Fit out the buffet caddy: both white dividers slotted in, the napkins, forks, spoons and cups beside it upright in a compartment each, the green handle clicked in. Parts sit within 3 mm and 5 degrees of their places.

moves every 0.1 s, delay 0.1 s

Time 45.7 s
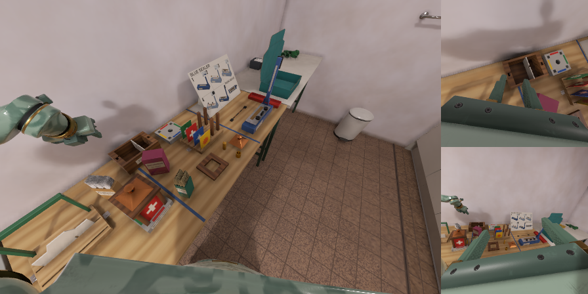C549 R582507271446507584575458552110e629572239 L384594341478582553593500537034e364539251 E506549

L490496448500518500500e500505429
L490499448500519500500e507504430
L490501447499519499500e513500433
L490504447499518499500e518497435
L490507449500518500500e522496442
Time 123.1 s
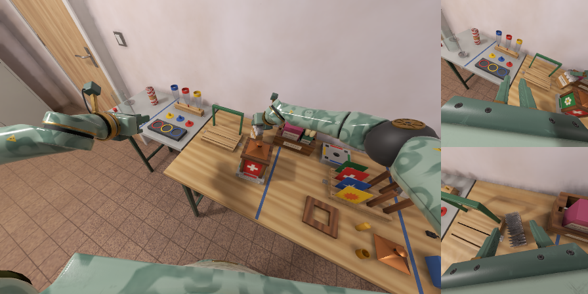C549 R549618393496576565600501505056e585553297 L436577349516549585598501480019e367541262 E506549

R500509502
hold
hold
R500499499500500500474
hold
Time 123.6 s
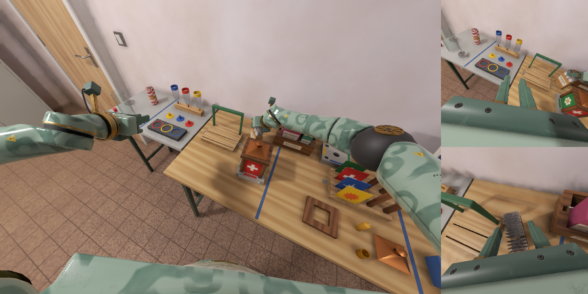C549 R549622394497575566600501505056e581556297 L436577349516549585598501480019e367541262 E506549

hold
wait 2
R500499500500500500495
hold
hold
R500491500
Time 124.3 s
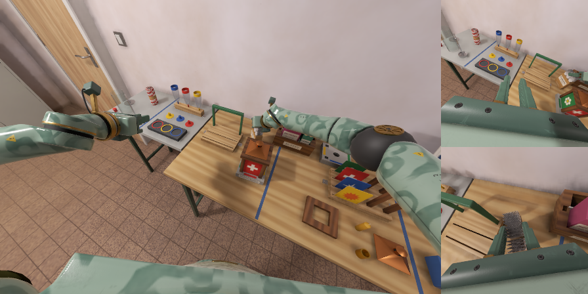C549 R549622394497575566600501504033e581556297 L436577349516549585598501480019e367541262 E506549

R501481499
R506471497500498500500
R512467493500495500500
R521465488500492500500
R528464483500489500500
